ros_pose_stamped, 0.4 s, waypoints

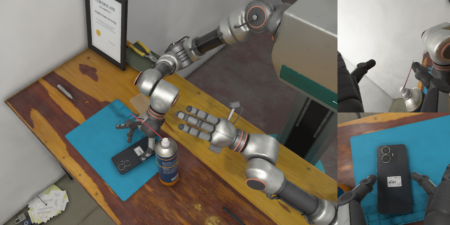R 585 -359 42, 56 -11 -82, -18 -98 1, 70, tips 0 -45 145, 23 102 130, 0 43 147, -23 102 130. L 515 -206 305, 38 -89 26, -44 -42 -80, 75, tips 0 47 145, 23 -101 130, 0 -45 146, -23 -101 130. Camera 865 129 975, -40 -44 -80, -70 71 -4
right_pose: {position: {x: 0.5854, y: -0.3588, z: 0.0418}, orientation: {x: 0.950, y: -0.085, z: 0.300, w: 0.030}}
right_gripper: {position: 0.0702}
right_thumb: {thumb_x: 0.0000, thumb_y: -0.0452, thumb_z: 0.1447}
right_index: {index_x: 0.0230, index_y: 0.1016, index_z: 0.1302}
right_middle: {middle_x: 0.0000, middle_y: 0.0427, middle_z: 0.1466}
right_ring: {ring_x: -0.0230, ring_y: 0.1016, ring_z: 0.1302}
left_pose: {position: {x: 0.5145, y: -0.2056, z: 0.3045}, orientation: {x: 0.295, y: -0.534, z: 0.788, w: 0.076}}
left_gripper: {position: 0.0747}
left_thumb: {thumb_x: 0.0000, thumb_y: 0.0471, thumb_z: 0.1451}
left_index: {index_x: 0.0230, index_y: -0.1013, index_z: 0.1304}
left_middle: {middle_x: 0.0000, middle_y: -0.0453, middle_z: 0.1464}
left_ring: {ring_x: -0.0230, ring_y: -0.1013, ring_z: 0.1304}

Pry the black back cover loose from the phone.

right_pose: {position: {x: 0.5824, y: -0.3536, z: 0.0293}, orientation: {x: 0.950, y: -0.085, z: 0.300, w: 0.029}}
right_gripper: {position: 0.0700}
right_thumb: {thumb_x: 0.0000, thumb_y: -0.0445, thumb_z: 0.1449}
right_index: {index_x: 0.0230, index_y: 0.1029, index_z: 0.1293}
right_middle: {middle_x: 0.0000, middle_y: 0.0429, middle_z: 0.1464}
right_ring: {ring_x: -0.0230, ring_y: 0.1029, ring_z: 0.1293}
left_gripper: {position: 0.0755}
left_index: {index_x: 0.0230, index_y: -0.1023, index_z: 0.1294}
left_middle: {middle_x: 0.0000, middle_y: -0.0454, middle_z: 0.1464}
left_ring: {ring_x: -0.0230, ring_y: -0.1023, ring_z: 0.1294}
